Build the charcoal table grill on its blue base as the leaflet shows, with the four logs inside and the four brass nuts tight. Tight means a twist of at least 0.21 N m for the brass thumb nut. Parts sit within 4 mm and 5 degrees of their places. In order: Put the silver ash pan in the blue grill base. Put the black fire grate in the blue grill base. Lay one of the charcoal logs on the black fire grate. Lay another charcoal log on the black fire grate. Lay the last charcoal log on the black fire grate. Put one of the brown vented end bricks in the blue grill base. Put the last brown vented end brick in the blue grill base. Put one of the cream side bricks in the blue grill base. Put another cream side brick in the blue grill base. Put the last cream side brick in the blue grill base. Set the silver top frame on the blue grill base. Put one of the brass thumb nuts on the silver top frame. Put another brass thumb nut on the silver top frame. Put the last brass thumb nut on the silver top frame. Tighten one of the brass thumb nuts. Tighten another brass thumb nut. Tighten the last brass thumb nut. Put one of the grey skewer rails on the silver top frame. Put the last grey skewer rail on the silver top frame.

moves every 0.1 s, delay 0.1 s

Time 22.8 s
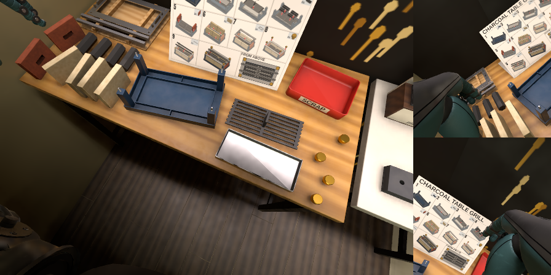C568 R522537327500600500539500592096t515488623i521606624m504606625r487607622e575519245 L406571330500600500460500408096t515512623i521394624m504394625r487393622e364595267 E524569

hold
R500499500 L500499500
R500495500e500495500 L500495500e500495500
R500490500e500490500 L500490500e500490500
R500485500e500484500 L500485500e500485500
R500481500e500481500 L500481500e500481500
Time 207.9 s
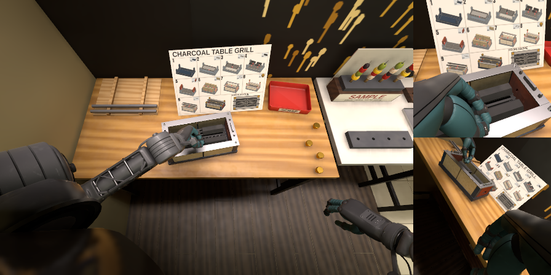C566 R595658253500600500447500585020t515529624i524565625m506564625r490540566e583610149 L492670317552585490514479403000t515456622i523448623m506448622r490457556e393636250 E548566

L500502499503500500500t502489496i499504499m499504499
L500500500503501501500t500504503i501499502m500500503r500503510
L500500499503501501500t500503503
L500499500502500500500t500501502i501501501m500501501
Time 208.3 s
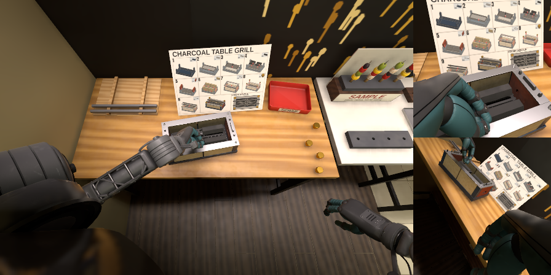C566 R595658253500600500447500585020t515529624i524565625m506564625r490540566e583610149 L492670317551585493513484402000t515459624i524446625m506448625r490460564e392636249 E548566

Li500501500
L500500500501500500500t501491497i499504499m500505498r500500499
Lt501484493i498508497m499508496r500500497
Lt502481491i498509496m499509495
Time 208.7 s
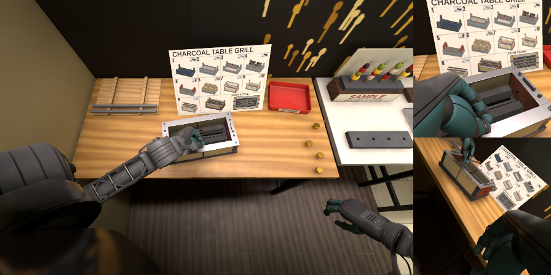C566 R595658253500600500447500585020t515529624i524565625m506564625r490540566e583610149 L492670317552585495513486402000t516456624i524448625m506450625r490460564e392635248 E548566

Lt502483492r500500497
L499499500t502484493m500508496r500500497
L499496500r500500497
L500493500r500500497
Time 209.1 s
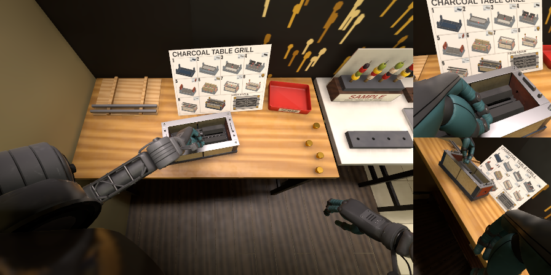C566 R595658253500600500447500585020t515529624i524565625m506564625r490540566e583610149 L492670317552585495514486402000t516454623i524448625m506451624r490460561e392635248 E548566

L500490501r500499497
L500490501
L500495503496500499500r500499498
L500500504492500498500r500499499
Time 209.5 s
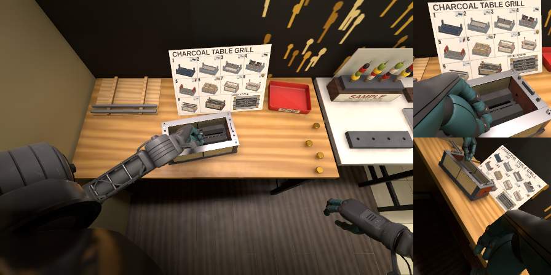C566 R595658253500600500447500585020t515529624i524565625m506564625r490540566e583610149 L492667317552585493514483402000t516455623i524448625m506451624r490459557e392636249 E548566

L499501504494500499500r500499499
L499501501497500500500r500499499
Lr500499499
hold
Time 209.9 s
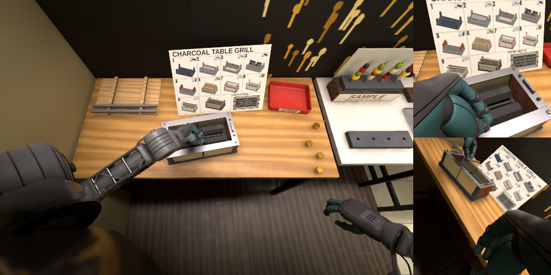C566 R595658253500600500447500585020t515529624i524565625m506564625r490540566e583610149 L491667318553584488513478403000t516455623i524448625m506451624r490457556e393636251 E548566

hold
Lt501492497i499503499m500502498r500501502
Lt500507500i501493500m500491500r500502506
Lt499517501i500487501m500485501r500501507
Lt499517501i500487500m500485501r500500507
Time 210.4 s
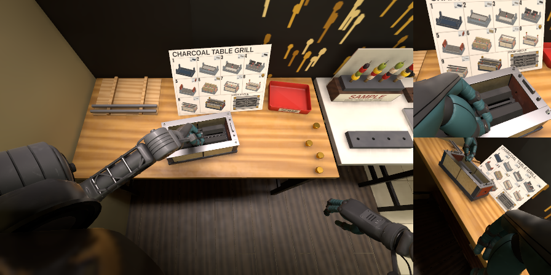C566 R595658253500600500447500585020t515529624i524565625m506564625r490540566e583610149 L491667318553584488513478403004t516461623i524442625m506443624r490459561e393636251 E548566

Lr500501505
hold
hold
hold
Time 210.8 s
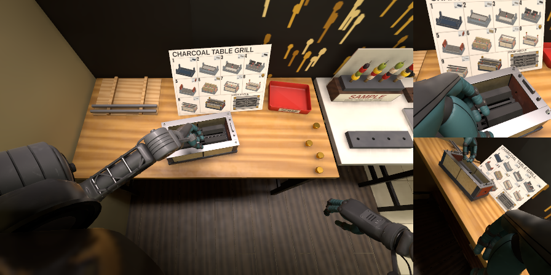C566 R595658253500600500447500585020t515529624i524565625m506564625r490540566e583610149 L491667318553584488513478403024t515473624i524434625m506434625r490460566e393636251 E548566

L500499500
hold
L500499500
L500499500
hold
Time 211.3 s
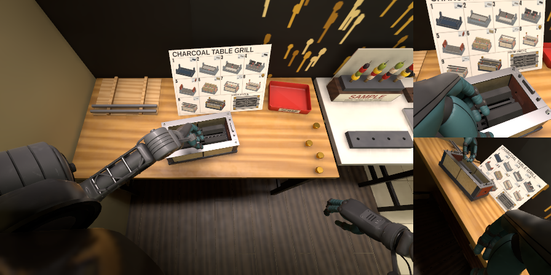C566 R595658253500600500447500585020t515529624i524565625m506564625r490540566e583610149 L491666318553584488513478403024t515473624i524434625m506434625r490460566e393636251 E548566

L500499501
L499499505
L498496510
L498484509e500501512
L499473504e501501512
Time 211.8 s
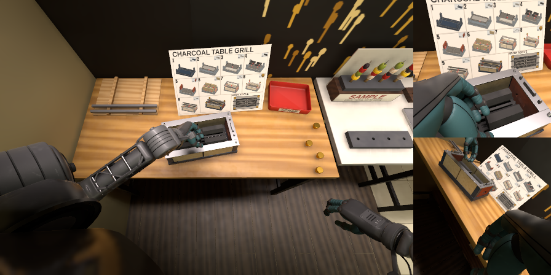C566 R595658253500600500447500585020t515529624i524565625m506564625r490540566e583610149 L491665321553584488513477403024t515473624i524433625m506434625r490460566e393637254 E548566

L500474501e502502509
L500482500e503502506
L500491500e501502504
hold
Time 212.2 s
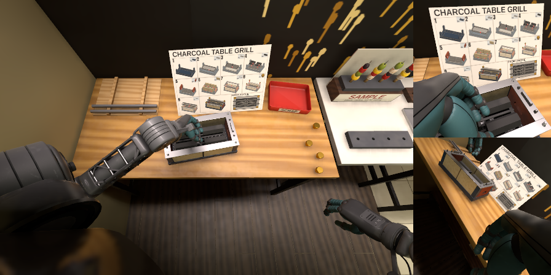C566 R598654256500600500448500585020t515529624i524565625m506564625r490540566e586606153 L495652325553584487512478403024t515473624i524433625m506434625r490460566e398634262 E548566

hold
hold
B501500503
B502498510
B504496521
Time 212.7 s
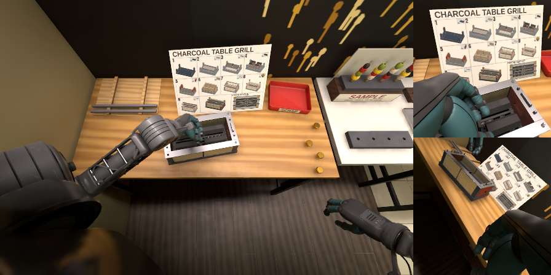C566 R595658254500600500447500585020t515529624i524565625m506564625r490540566e584610150 L490655321553584488514478404024t515473624i524433625m506434625r490460566e394638256 E548566

B506495533
B507493544
B509491553
B510489561
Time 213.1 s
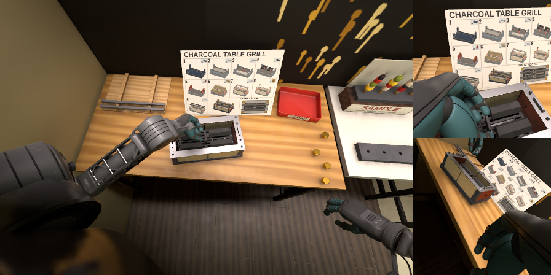C566 R594658257500600500444500583020t515529624i524565625m506564625r490540566e588610156 L487656321553584490517478404024t515473624i524433625m506434625r490460566e393638252 E548566

B511487568
B512486574
B512484578
B510483581
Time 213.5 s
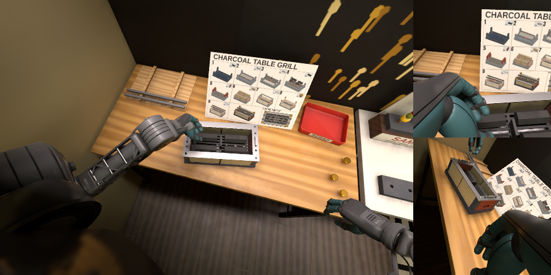C566 R596659261500600500442500582020t515529624i524565625m506564625r490540566e593611160 L489656323554584491519478404024t515473624i524433625m506434625r490460566e395638251 E548566

B509482582
B509482581
B508482578
B506482574
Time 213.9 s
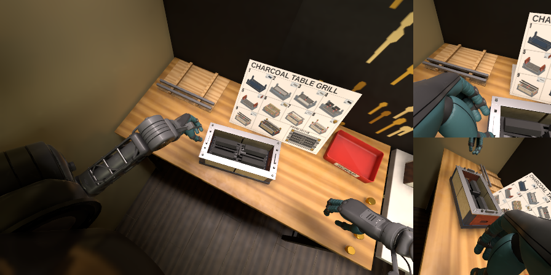C566 R596664260500600500442500581020t515529624i524565625m506564625r490540566e593616159 L489662322554584491519478404024t515473624i524433625m506434625r490460566e395644250 E548566

B504483568
B503485561
B502488552
B501490543
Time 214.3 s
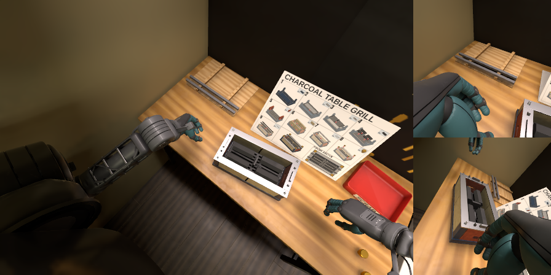C566 R597662258500600500443500582020t515529624i524565625m506564625r490540566e591614155 L490660321554584490517478404024t515473624i524433625m506434625r490460566e396642252 E548566

B501493533
B500495522
B500498510
hold
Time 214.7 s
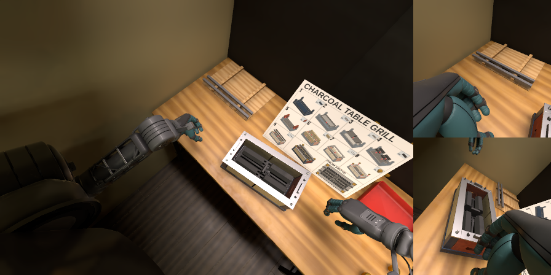C566 R596659255500600500446500584020t515529624i524565625m506564625r490540566e586611151 L491656322553584488514478404024t515473624i524433625m506434625r490460566e395639257 E548566

hold
hold
hold
hold
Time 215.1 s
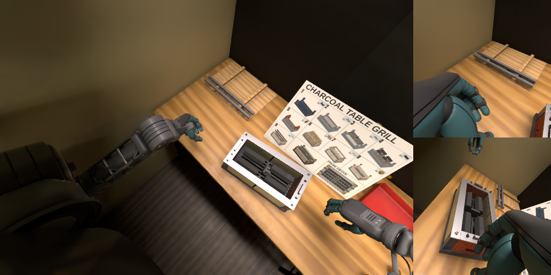C566 R596659254500600500447500585020t515529624i524565625m506564625r490540566e585611150 L492657322553584488513478403024t515473624i524433625m506434625r490460566e396639258 E548566

hold
E495500
E475500
E443500
E408500
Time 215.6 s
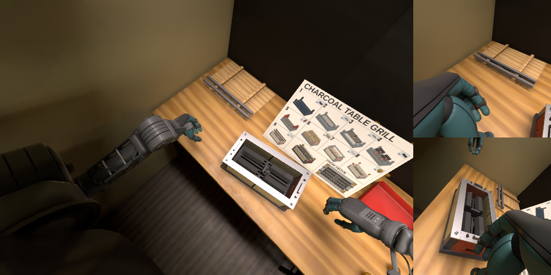C566 R596659255500600500446500584020t515529624i524565625m506564625r490540566e586611151 L491657322553584488514478404024t515473624i524433625m506434625r490460566e395639257 E545566

E381500
E370500
E375500
E398500
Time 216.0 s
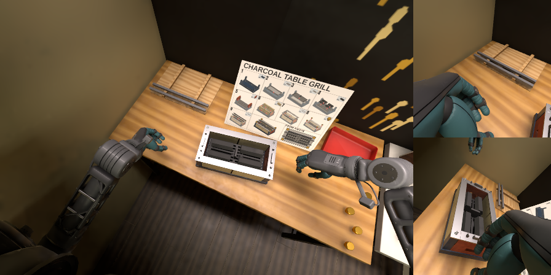C566 R583656289500600500419500559020t515529624i524565625m506564625r490540566e611608189 L461654314554584508548478415024t515473624i524433625m506434625r490460566e396636218 E522566

E433500
hold
hold
hold
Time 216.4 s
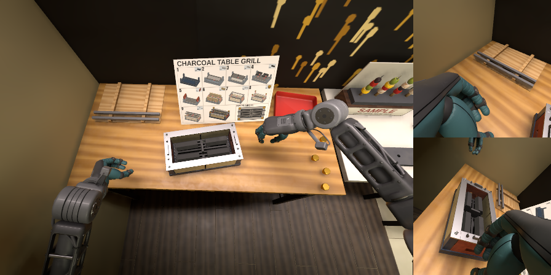C566 R553664318500600500402500521020t515529624i524565625m506564625r490540566e619616237 L431661291546584529579478442024t515473624i524433625m506434625r490460566e410643177 E501566

hold
hold
hold
R506503500500504500500t500496500i500504500m500504500 L497500502499503501500
R514508500500509500500t500491500i500509500m500509500 L493500504498507503500
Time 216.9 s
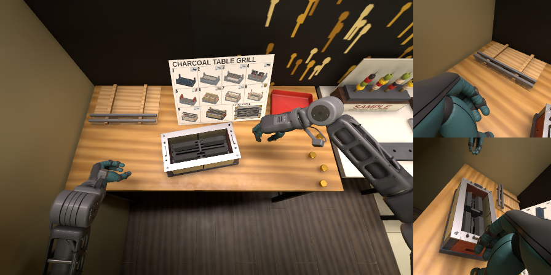C566 R554659318500600500402500521022t515528624i524566625m506565625r490540566e622611239 L432657288545584529579478443024t515473624i524433625m506434625r490460566e413639174 E501566

R526515499500516500500 L487500508497513506500
R536520499500523501500 L482500511496519508500
R544524498500527501500 L478500513496524510500
R547525499501529500500 L477500514497526511500
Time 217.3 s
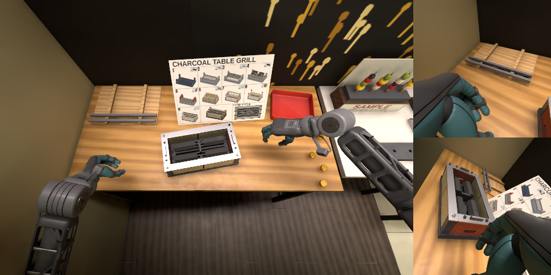C566 R568667318499600500413499549038t515521624i524574625m506573625r490540566e628609228 L425657292541590514564482425024t515473624i524433625m506434625r490460566e399636181 E501566

R548526499501530500500 L476500514498526512500
R548526498501531500500 L476500514498525512500
R548526498500531500500 L477500514500526512500
R548526499500530500500 L477500513501526512500e468474513
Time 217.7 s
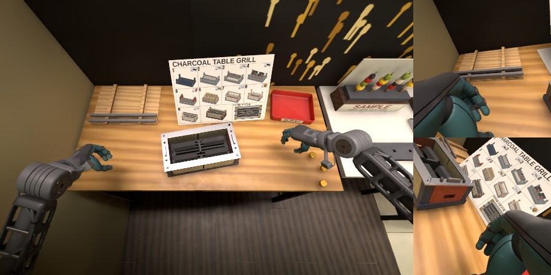C566 R588678317499600500443499582038t515520624i524574625m506573625r490540566e634604218 L415658297526596499534490407024t515473624i524433625m506434625r490460566e384627189 E501566

R547526499501530500500 L477501512502526512500
R547527498501530500500 L477501512503525512500
R545525498501529500500 L478502511504524511500
R541523499501526500500 L480501510505522509500
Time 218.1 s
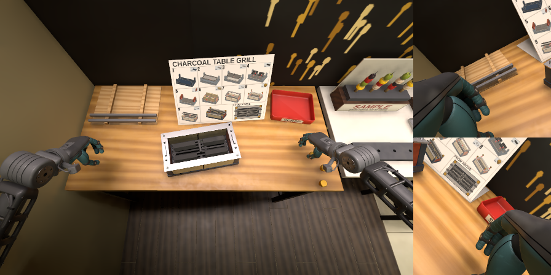C566 R608689317499600502483498598038t515520624i524574625m506573625r490540566e634605212 L405659302508600496499496400024t515473624i524433625m506434625r490460566e374616193 E501566

R530518499501520500500 L485500507504516507500
R520511500500513499500 L491500504503510504500
R510505500500506499500 L496501502502505502500
hold
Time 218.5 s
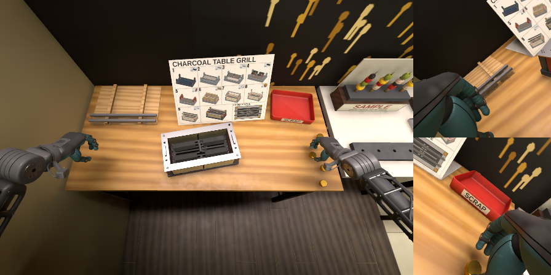C566 R617694317500600502503498600038t515520624i524574625m506573625r490540566e632610210 L400659304501600500482500402024t515473624i524433625m506434625r490460566e371612194 E501566

L500500500
hold
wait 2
R499500501
hold
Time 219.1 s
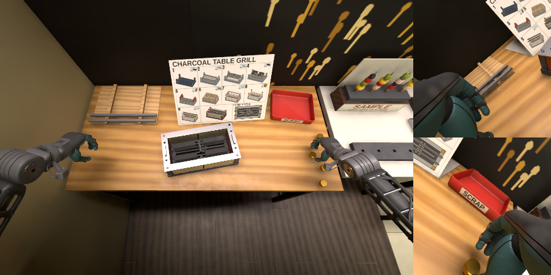C566 R617695316500600502503498600038t515520624i524574625m506573625r490540566e632610210 L400659304500600500482501402024t515473624i524433625m506434625r490460566e371612194 E501566

R499500500
hold
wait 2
R500501500500495500500
R501503500500490500500
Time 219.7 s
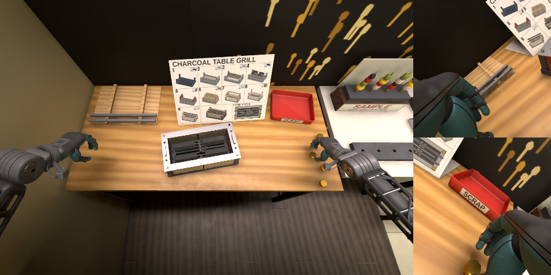C566 R617695316500600502503498600038t515520624i524574625m506573625r490540566e632609210 L400659304500600500482501402024t515473624i524433625m506434625r490460566e371612194 E501566

R501506500500486500500
R501510500500485500500
R501513501500489500500
R501513501
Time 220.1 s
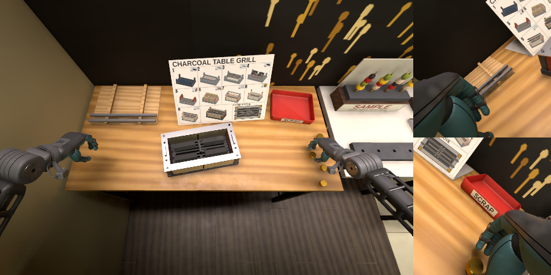C566 R617698316499600502483498599038t515520624i524574625m506573625r490540566e633607214 L400659304500600500482501402024t515473624i524433625m506434625r490460566e371612194 E501566

R500509500
hold
hold
hold
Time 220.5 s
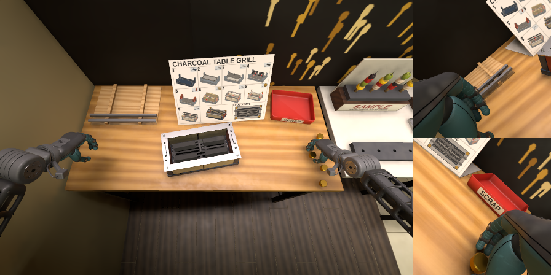C566 R617701317499600502481498598038t515520624i524574625m506573625r490540566e632608215 L400659304500600501482501402024t515473624i524433625m506434625r490460566e371612194 E501566

Rt500505500i500495500m500495500
hold
Ri500494500m500495500
Rt500504500i500494500m500495500
Ri500494500m500495500
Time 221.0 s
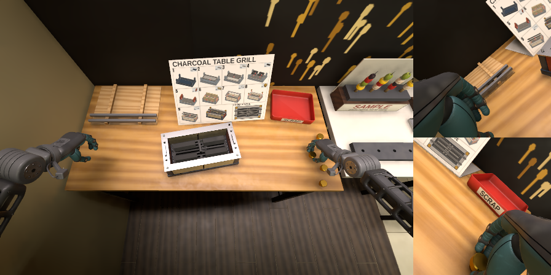C566 R617701317499600502481498598027t515525624i524568626m506567625r490540566e632608215 L400659304500600500482501402024t515473624i524433625m506434625r490460566e371612194 E501566

Rt500503500i500494500m500495500
Rt499500500i499499500m500499500
Rt500506499i499497499m500498499r500500499
Rt501512497i499495498m500496498r500500497
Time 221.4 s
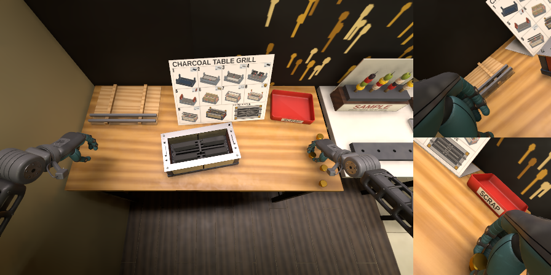C566 R617701317499600502481498598023t515526624i524564626m506564625r490540566e632608215 L400659304500600500482501402024t515473624i524433625m506434625r490460566e371612194 E501566

Rt501515496i499493498m500494498
Rm500494498r500500497
Ri499492498m500493498r500500497
R499499500
